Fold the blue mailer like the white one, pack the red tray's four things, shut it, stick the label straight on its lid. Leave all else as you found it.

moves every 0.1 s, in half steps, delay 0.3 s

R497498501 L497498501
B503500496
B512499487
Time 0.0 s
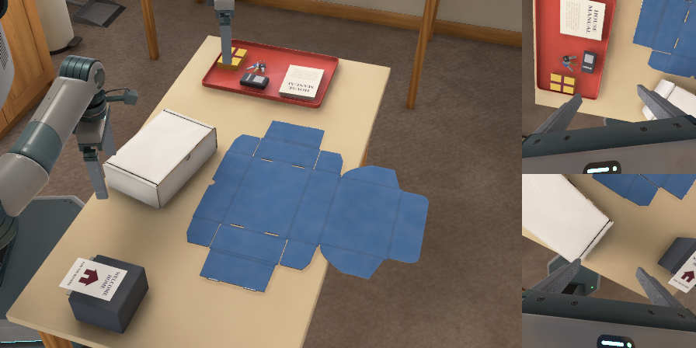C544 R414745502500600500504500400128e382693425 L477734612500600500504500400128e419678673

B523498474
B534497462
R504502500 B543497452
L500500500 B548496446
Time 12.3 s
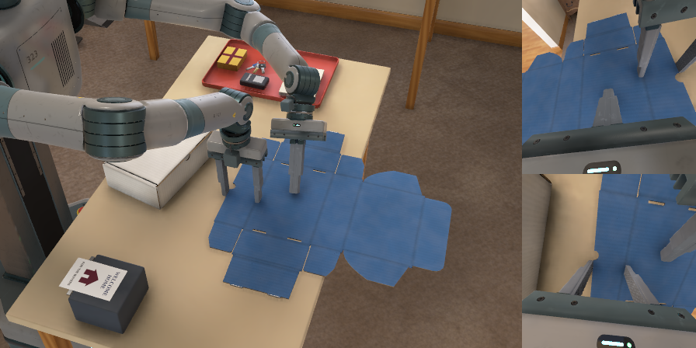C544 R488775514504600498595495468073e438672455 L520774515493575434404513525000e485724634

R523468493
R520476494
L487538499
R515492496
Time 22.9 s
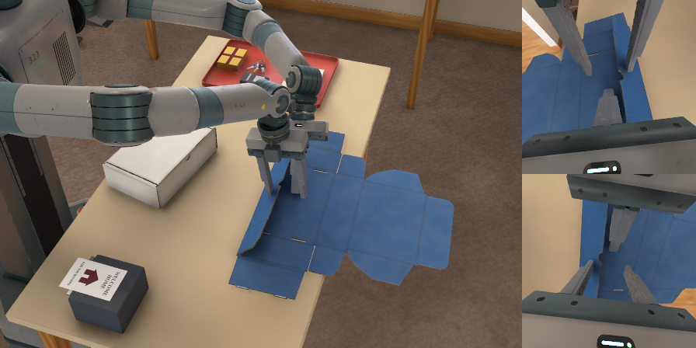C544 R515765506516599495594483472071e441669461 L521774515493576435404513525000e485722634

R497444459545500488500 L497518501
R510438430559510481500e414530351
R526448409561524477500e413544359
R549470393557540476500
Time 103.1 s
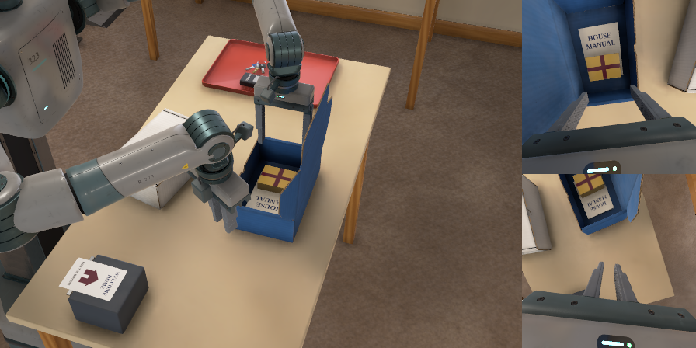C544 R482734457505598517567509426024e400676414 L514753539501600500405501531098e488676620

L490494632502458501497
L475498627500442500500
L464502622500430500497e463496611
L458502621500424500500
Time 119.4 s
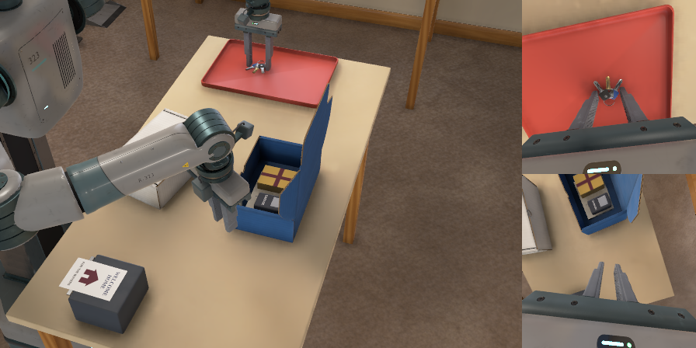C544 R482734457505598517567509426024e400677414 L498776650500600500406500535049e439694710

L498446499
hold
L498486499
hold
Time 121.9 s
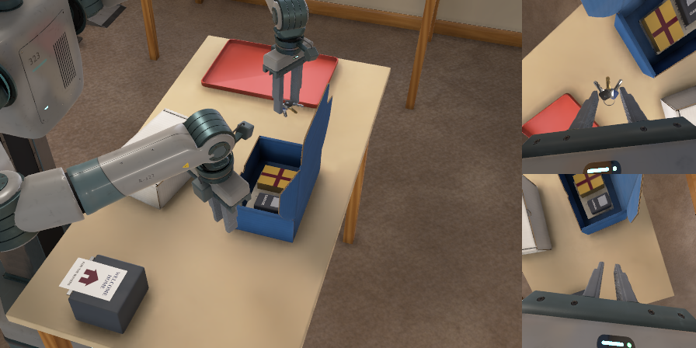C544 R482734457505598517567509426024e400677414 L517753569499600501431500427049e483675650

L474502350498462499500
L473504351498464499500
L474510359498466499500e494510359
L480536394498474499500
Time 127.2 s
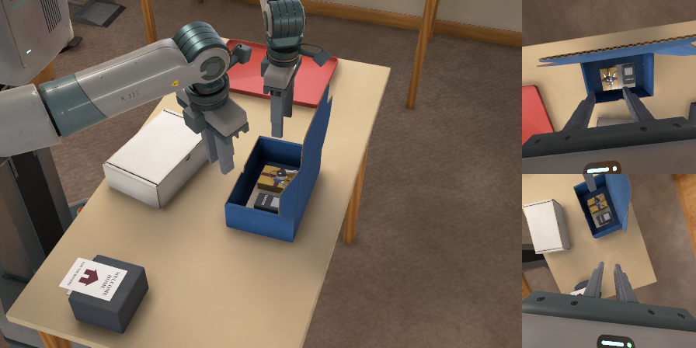C544 R482693457505598517567509426024e400636414 L512726522500600500469500405063e487641603

R498440504e505444502 L499440502e499448493
R498440504e505444502 L499442502e501450494
R499438502e505444502 L499440502e501448494
R499440502e505442502 L498440504e501446494
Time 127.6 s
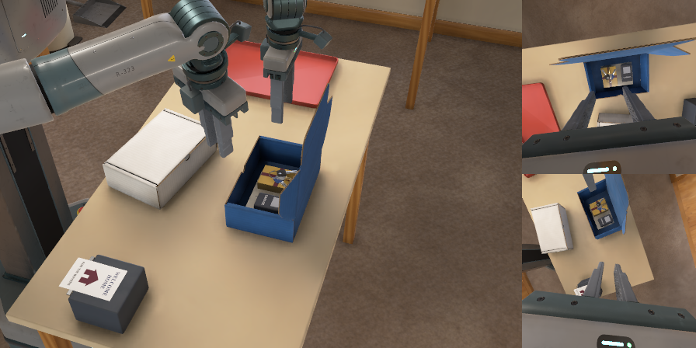C544 R482683457505598517567509426024e400626414 L512716523500600500469500405063e487631603

R498444504e505444502 L498444504e501448494
R497454503e505450502 L498454504e501454494
R498464504e505462502 L497464503e501466494
R498476504 L497476503
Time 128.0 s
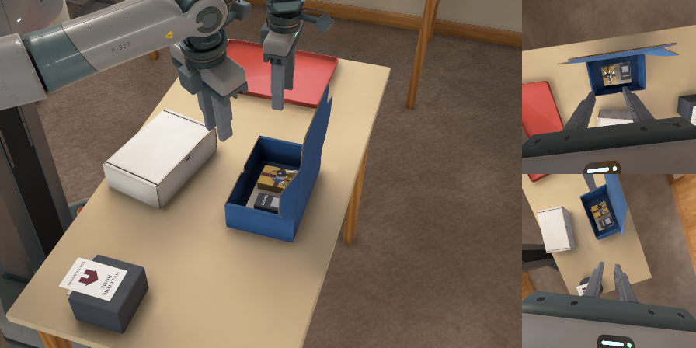C544 R482674457505598517567509426024e400617414 L512706522500600500469500405063e487621603

hold
hold
hold
R526514525502490496500 L513510530500524500500
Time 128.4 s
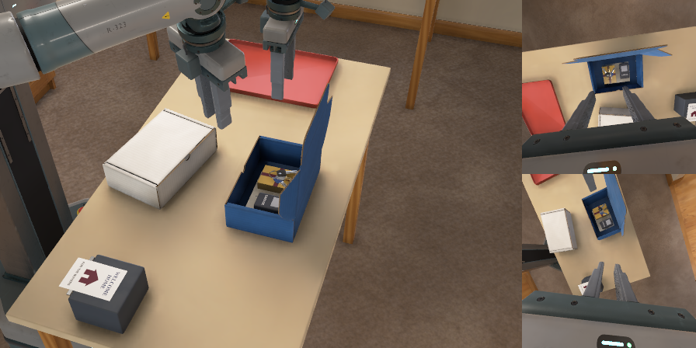C544 R482668457505598517567509426024e400610414 L512700522500600500469500405063e487614603

R554536546502482495520 L528524554500546500500
R578556566502474495500 L541536578500566500500
R589562576502470495500 L548540588500572500500e509534561
R590566578502468495500 L548540588500574500500e507532562
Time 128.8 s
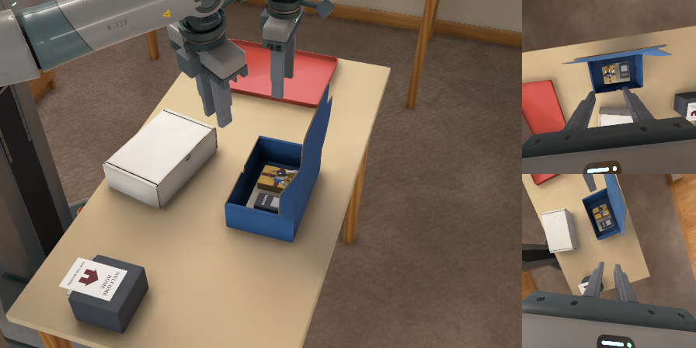C544 R483668457505598517568509427024e400609414 L512700523500600500467500406063e488614603

R586566577503468493500 L545540584498574499500e506528555
R585564574503470493500 L543538575496576498500e505536553
R585564574504470491500 L543536564494576499476e503538547
R588564573504470491500 L546532548489574499500e501544540
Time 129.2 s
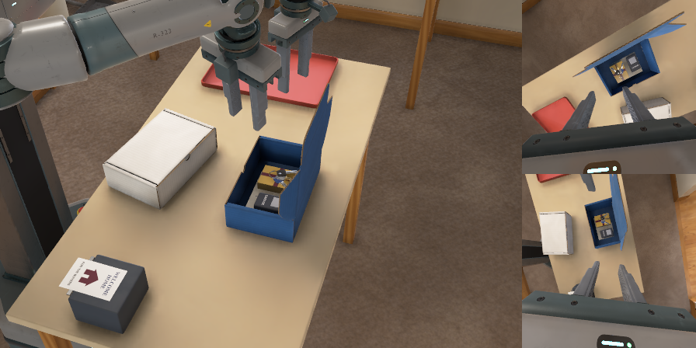C544 R496677468504598520578509439044e414615422 L519706535500600500435500424063e489619613

R589566574503470493500 L549530533487574500500e500546529
R589566574503470493500 L551526519482572501500e500546513
R582562570503470493500 L550524510479572502500e499548502
R557544553 L550524505478572501500
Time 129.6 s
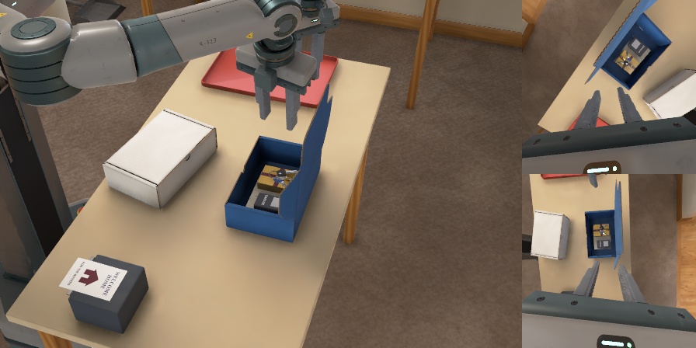C544 R510688479504597523588507453044e427622434 L526713546499600497410498456039e490624622

R531522529502488496500 L549522503478572501500
L548524502478572501500
L545520498479570502500
L531514499484550501500
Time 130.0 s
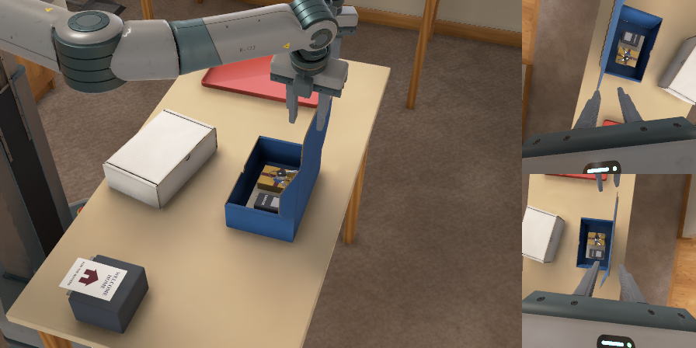C544 R524698490503597525594506468044e439628450 L535717548495599488400494495039e490631625

R497498501 L516508499491530500500
hold
hold
hold
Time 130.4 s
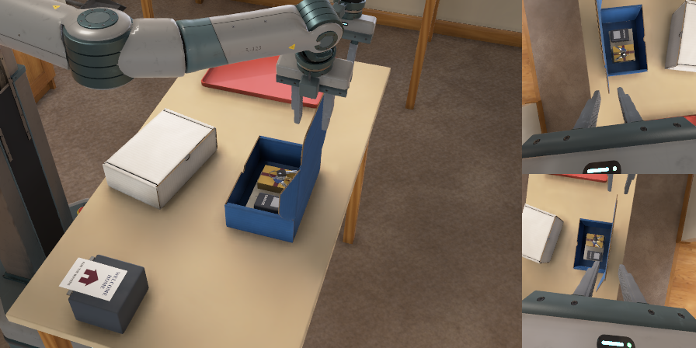C544 R525699491503597526595505470044e440629452 L542721548487597480405494532039e489639620

hold
hold
hold
R496498498
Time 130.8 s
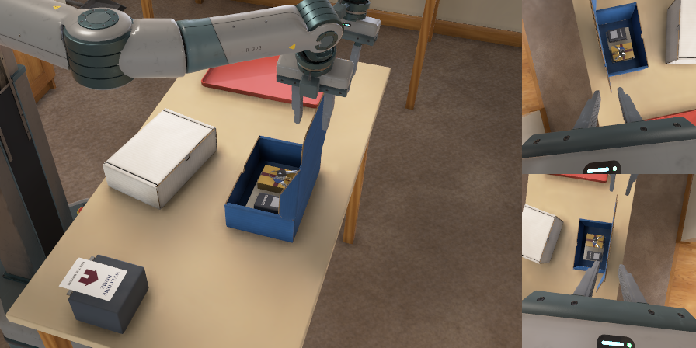C544 R525699492503597526595505470044e440629452 L543721549486597479407495537039e489640619

R494496499 L496496498
hold
hold
L496498500
hold
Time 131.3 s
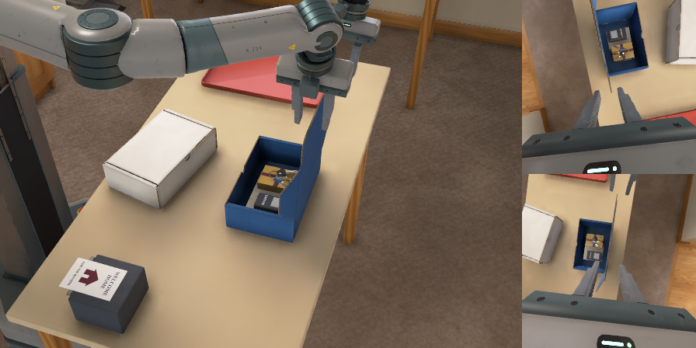C544 R525699491503597526595505470044e440629452 L543721548487597479407495537039e489640619

hold
R498526508 L493520497
R500554515 L488542492
R499578522 L486564487
R501582522500500500460 L489566486
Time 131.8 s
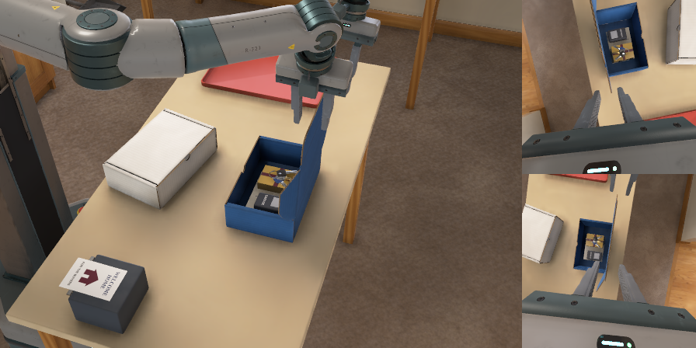C544 R525699491503597526595505470044e440629451 L543721548487597479407495537039e489640618

R499560517500500500460 L491550491
R498534510501500498461
hold
L496500500498500499461
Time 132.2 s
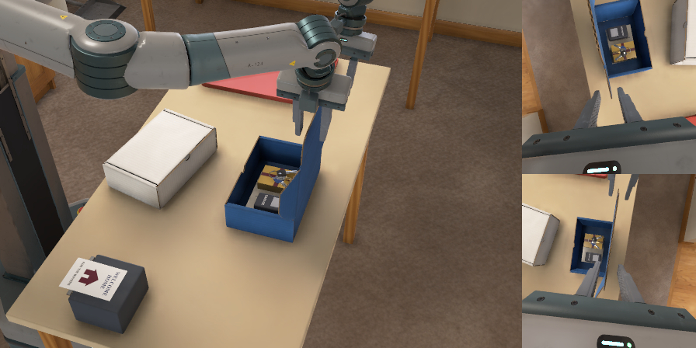C544 R525710494503597526595505470024e441635454 L542731546486597479407495537039e488645616

R497508503500500500500
R497508503
hold
R497508501499502497500
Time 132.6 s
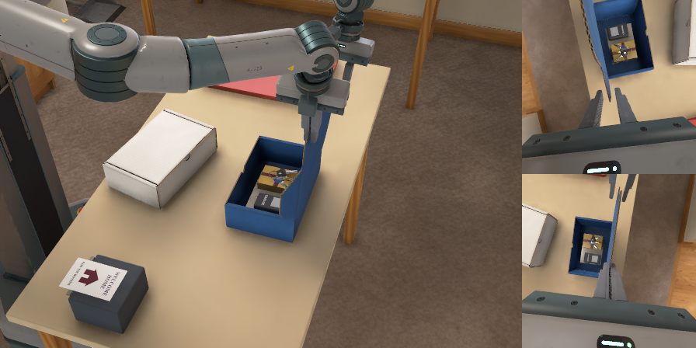C544 R525712495504597526595504469002e441637455 L541733546487597479407495537013e488647615

R495508502494502484500e485496471
R492510503489500466500
R488510503482500452500
R483512503480500443500
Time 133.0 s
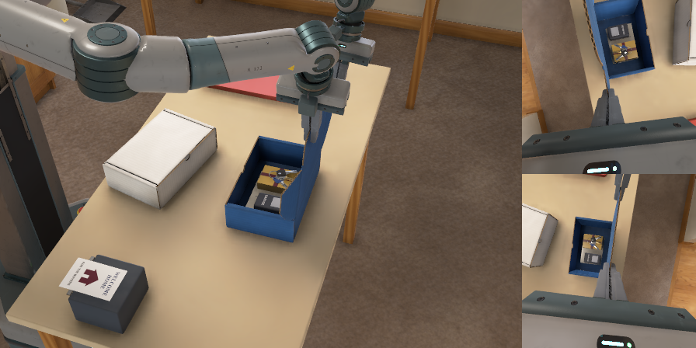C544 R525712495504597526595504469002e441637455 L542733546487597479407495537002e488647615

R483512503479500435500
R483514503478500433500e448502435
R485516504479500431500e455516449
R484516506480500434500
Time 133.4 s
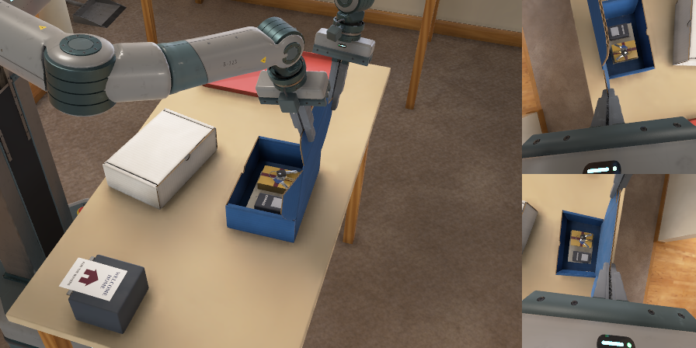C544 R524712496529594517593477470003e434634443 L542733546487597479407495537002e488647615

R486516507481500436500
R486516507482498439500
R489516506482498439500
R491518505483498437500
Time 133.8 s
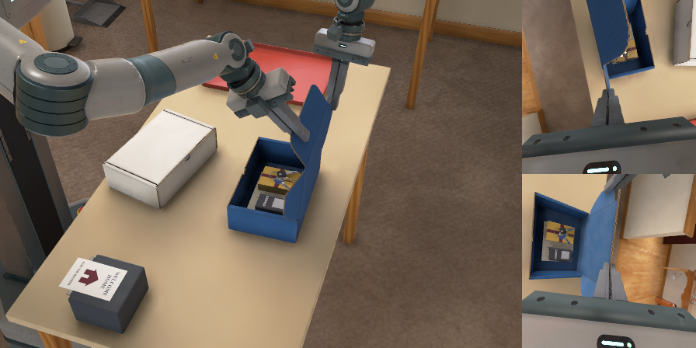C544 R522714496562578505577440476003e425636433 L542733546487597479407495537002e488647615

R494518504481498436500e458628510
R494516504480500434500e460626519
R495516502480500434500e464620530
R495514502478500433500e469614539
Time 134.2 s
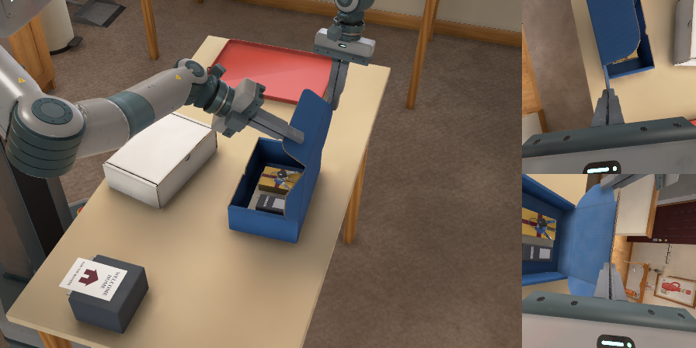C544 R520716497586551499550415484002e419653430 L542733546487597478407496536002e488647615

R497514501478502433500e475608550
R497514501478502433500e483600561
R497510503480502443500
R495500502492504479500
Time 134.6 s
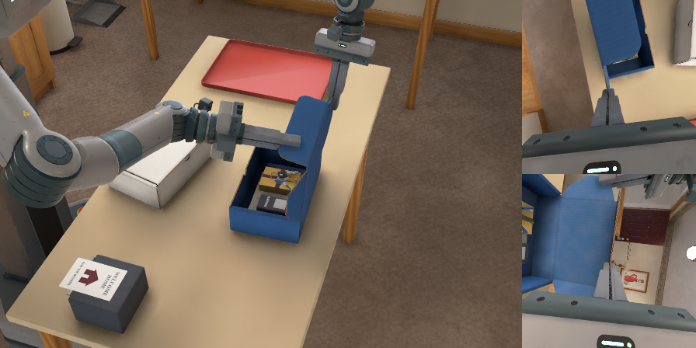C544 R520718497599515496515401495002e412672433 L542733546487597479407496536002e488647615

R490490502505504518528
R484478501515504549500e503440455
R473470501520502562500e509412442
R454460503523500570500e513390438
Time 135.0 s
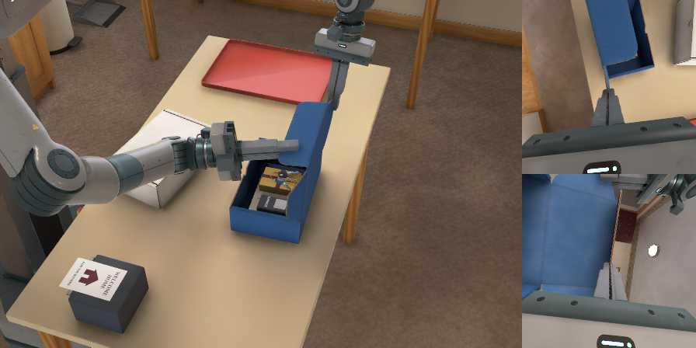C544 R520720497599490496490401503002e409685440 L542733546487597479407496537002e488647615

R442452502524498573500e512374435
R436450495526498573500e509364438
R438454483527496572510e499358440
R447466467529496571500e487358441
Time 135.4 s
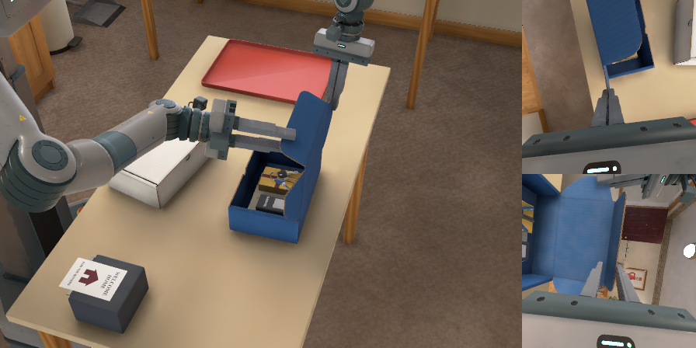C544 R516715496597523495523403492030e410674432 L542733546487597479407496537002e488647616

R458474452531494567500e477362445
R466480445533496563500
R472480441532496561500
R476482443531498558500e479406475
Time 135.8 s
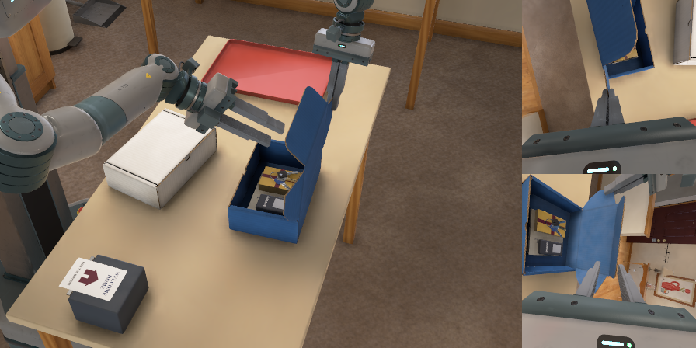C544 R507709493581558502558421481040e410653422 L542733546487597479407496537002e488647615

R477480444531498558500e486444487
R480484447532500556500e494482495
R482490448531502558500e510506507
R491508452529510557500e530514520
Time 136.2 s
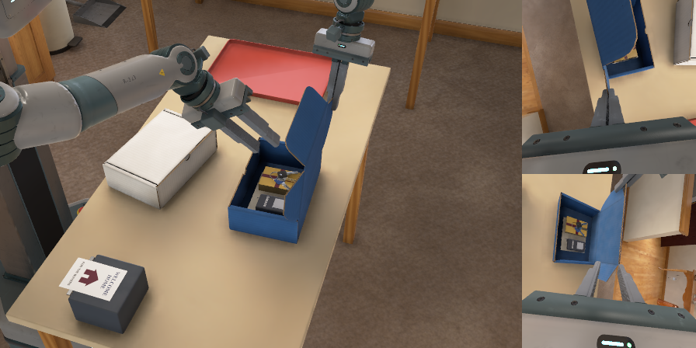C544 R503707483558580515580448471040e405634415 L542733546487597479407496537002e488647616

R512530459520526553500
R534556469508540550500
R549578474498552548500
R551580479492552541500
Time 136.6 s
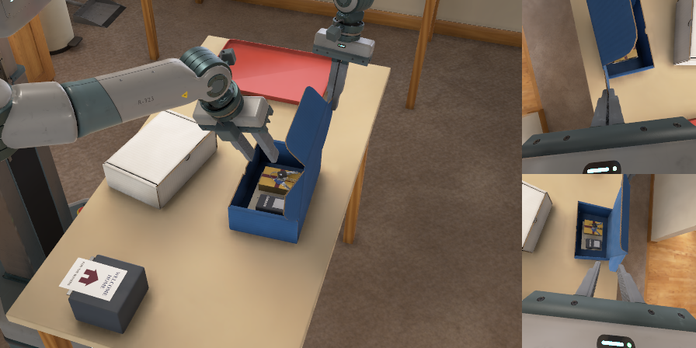C544 R501707474531591527591480463040e405632415 L542733546487597479407496537002e488647616

R535556485492538527500
R519530493
R503510497496510505500
hold
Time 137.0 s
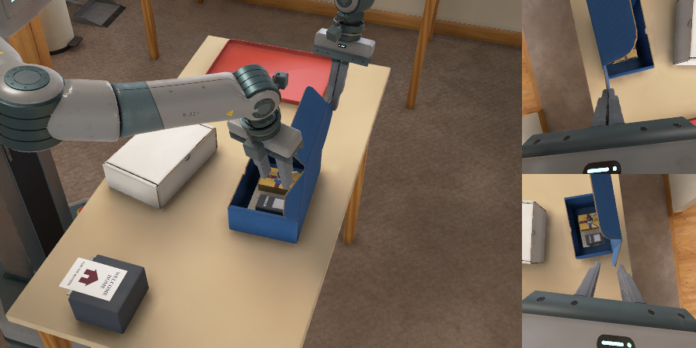C544 R509718469514596523580503441040e418635425 L542733546487597479407496537002e488647615

hold
R499498502
R501504503 Le502512486
R507524503500498500500
